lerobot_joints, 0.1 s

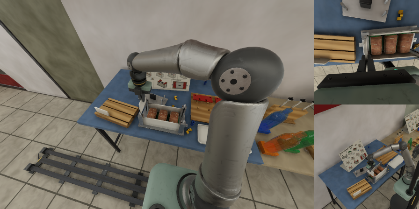R joints -8 22 46 97 -17 68 58, 393 339 1008, 0 0 -100, -1 -100 0, 5. Torso joints 441. Base. Head 12 50. Camera 8 167 1448, 63 14 -76, 22 -98 0
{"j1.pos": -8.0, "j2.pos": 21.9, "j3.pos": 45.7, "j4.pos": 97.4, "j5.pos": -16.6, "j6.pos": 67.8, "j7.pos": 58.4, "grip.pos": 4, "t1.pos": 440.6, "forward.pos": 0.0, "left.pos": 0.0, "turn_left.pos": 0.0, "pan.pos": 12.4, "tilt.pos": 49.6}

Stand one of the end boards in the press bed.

{"j1.pos": -8.4, "j2.pos": 22.5, "j3.pos": 45.2, "j4.pos": 98.8, "j5.pos": -17.2, "j6.pos": 66.0, "j7.pos": 58.9, "grip.pos": 0, "t1.pos": 440.6, "forward.pos": 0.0, "left.pos": 0.2, "turn_left.pos": 0.0, "pan.pos": 12.4, "tilt.pos": 49.6}
